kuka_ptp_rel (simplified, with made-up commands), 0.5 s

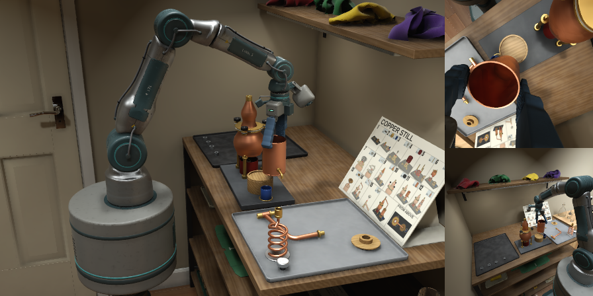R joints 0 19 101 0 59 48, 553 -4 210, 2 0 -100, 74 67 2, 82. Torso joints 152. Base. Camera -52 -1566 825, 23 90 -36, 97 -26 -2

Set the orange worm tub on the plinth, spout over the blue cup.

PTP_REL {A1 -1.85, A2 -0.24, A3 3.23, A4 -0.02, A5 -2.97, A6 1.85}
GRIP(72.0)
